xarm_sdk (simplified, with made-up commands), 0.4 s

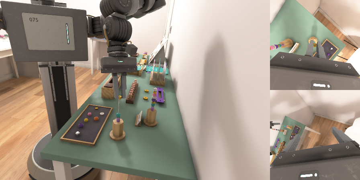R 414 -339 340, 63 29 -72, 14 -95 -27, 110. L 617 210 175, 37 -3 -93, -8 -100 0, 12. Base. Camera 1043 57 407, -82 39 -42, 39 91 9
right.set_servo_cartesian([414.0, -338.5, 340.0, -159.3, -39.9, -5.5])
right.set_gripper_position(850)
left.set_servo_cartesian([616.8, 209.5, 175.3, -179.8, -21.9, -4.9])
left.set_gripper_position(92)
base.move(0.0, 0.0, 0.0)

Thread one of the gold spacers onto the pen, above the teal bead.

right.set_servo_cartesian([415.0, -338.2, 339.6, -159.3, -39.9, -5.5])
left.set_servo_cartesian([617.0, 209.6, 178.3, -179.9, -21.6, -4.9])
left.set_gripper_position(1)
base.move(-0.1, 0.0, 0.0)
